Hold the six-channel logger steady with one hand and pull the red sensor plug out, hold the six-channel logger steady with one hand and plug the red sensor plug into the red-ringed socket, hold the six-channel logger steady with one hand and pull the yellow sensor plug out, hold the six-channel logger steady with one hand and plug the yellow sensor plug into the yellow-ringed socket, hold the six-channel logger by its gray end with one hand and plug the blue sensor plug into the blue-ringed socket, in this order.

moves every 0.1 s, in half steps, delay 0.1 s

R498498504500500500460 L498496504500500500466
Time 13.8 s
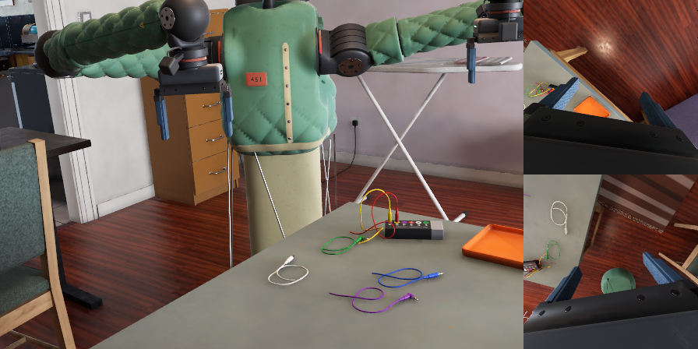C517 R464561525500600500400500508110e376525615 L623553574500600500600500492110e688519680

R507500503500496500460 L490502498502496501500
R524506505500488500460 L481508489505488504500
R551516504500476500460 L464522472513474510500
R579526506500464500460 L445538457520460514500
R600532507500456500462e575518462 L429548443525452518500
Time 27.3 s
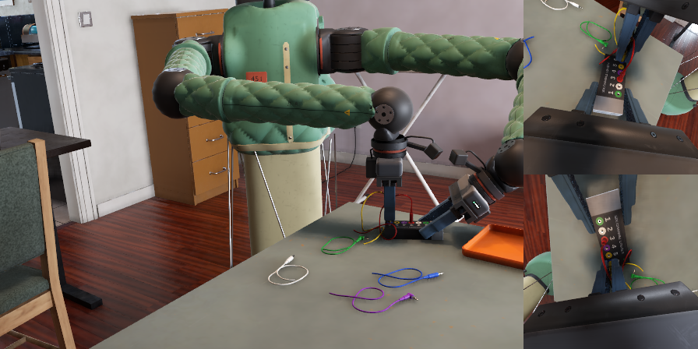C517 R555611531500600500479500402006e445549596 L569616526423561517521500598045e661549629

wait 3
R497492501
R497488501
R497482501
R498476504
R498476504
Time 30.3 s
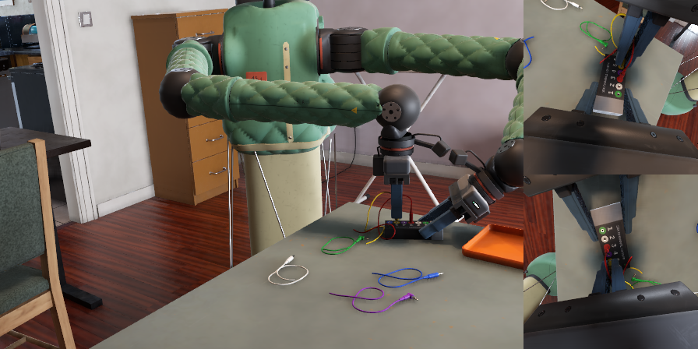C517 R558610531500600500479500402006e449550597 L569616526423561517521500598045e661549629

hold
hold
R497504501 L498504504
R497498501 L498502504
R497496501
hold
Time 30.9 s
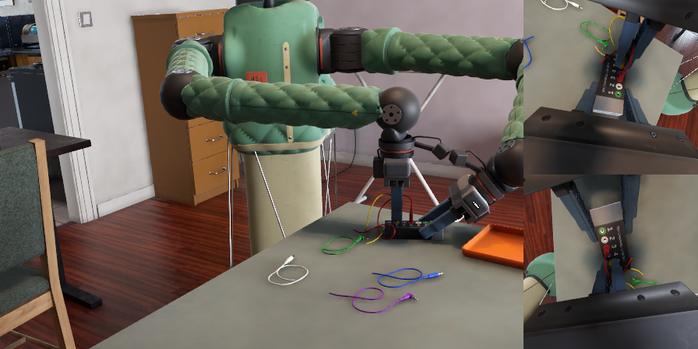C517 R558611531500600500479500402006e450550597 L569616526423561517521500598045e661549629

hold
R499496502498500499526 L500500504501500498515
hold
hold
L498500504
Re519502502
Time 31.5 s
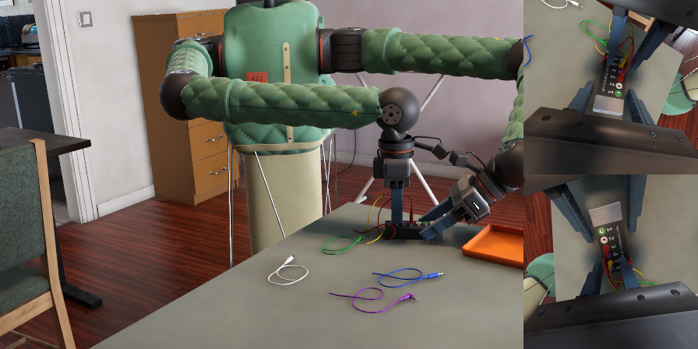C517 R558611531500600500479500402032e449550597 L569616526423562517521500598060e661549630

hold
R494488504 L498488504498500499500
R491478505 L498476504499500497500
R486458507 L500454500499500493500
R481444509 L499434497499498488500
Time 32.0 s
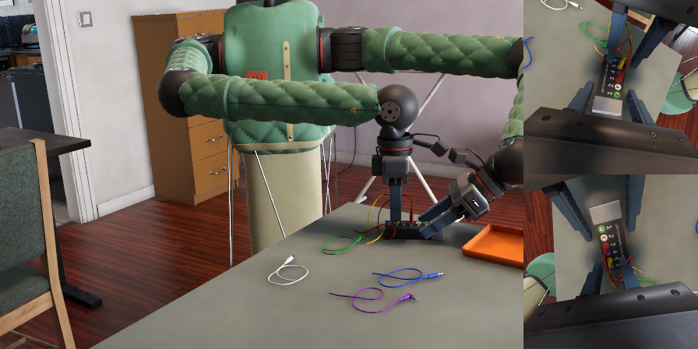C517 R557609531500600499479499402032e448548597 L569614526424562517521500598060e662547630

R472432507 L496430476499492478500
R470430508e494470499 L493450444500480462500e448442450
R472436507 L488472413501472450500e417434426
R472448507 L489490400502468444500e396436416
R475458506 L489496396503466442500e375438409
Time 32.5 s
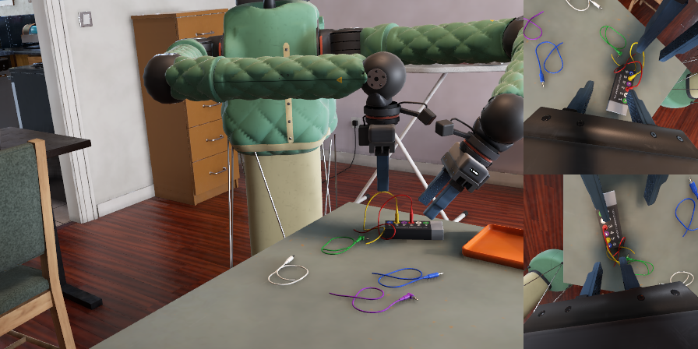C517 R551593532500600499479499402032e441540596 L568602515441580508508495600060e654533623

R484472506 L493498397503464442500e360450408
R493484506 L495498403502464444500e349466412
R496492505 L496500410501468445500e340484417
L494510431500476458500e362508431
L494524455500484471500e397534450
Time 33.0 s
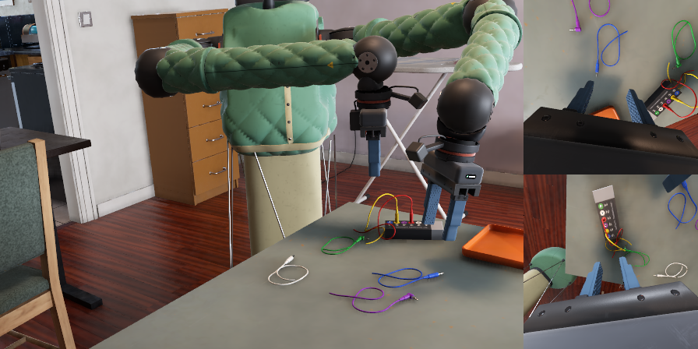C517 R548587533500600500479500402032e438536597 L567602488486599501474496597060e622518604

L500532480499490484500e441552466
L500528496e470554479
L497514501e477546483
L498502504
hold
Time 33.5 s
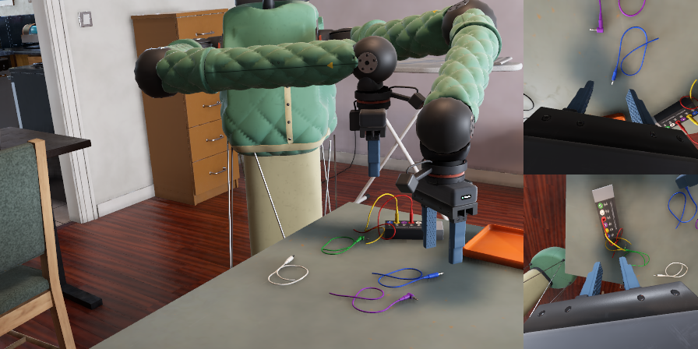C517 R548587533500600500479500402032e437536597 L566609481500600500466500594060e611523598

hold
hold
R499498502
L501496503
hold
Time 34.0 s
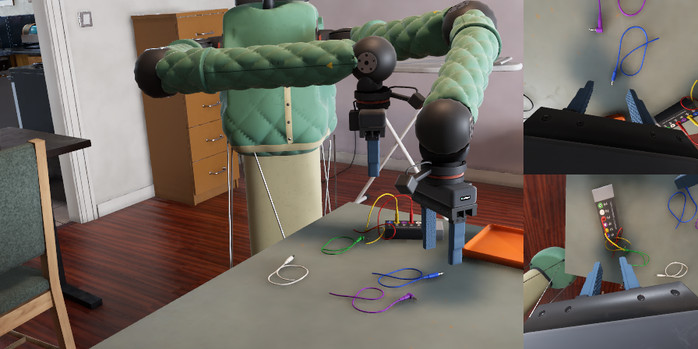C517 R548587533500600500479500402032e437536597 L566609481500600500466500594060e612523598

hold
L496510505500500500460
L497526507
L497534507
L498530504
L498524504
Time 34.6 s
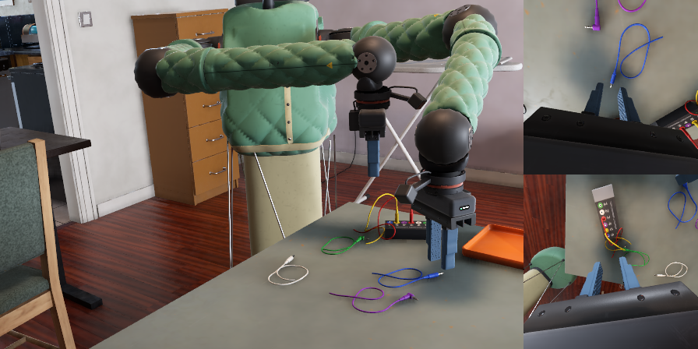C517 R548587533500600500479500402032e437536597 L566614482500600500466500594020e612526598

R498496504 L500516504
L498504504
hold
hold
hold
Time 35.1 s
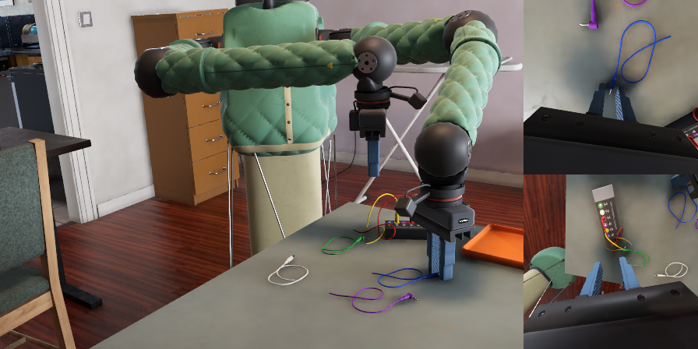C517 R548587533500600500479500402032e437536597 L566619482500600500466500594020e612528597

hold
hold
L499496502500500500480
hold
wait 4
L499480506e480512491
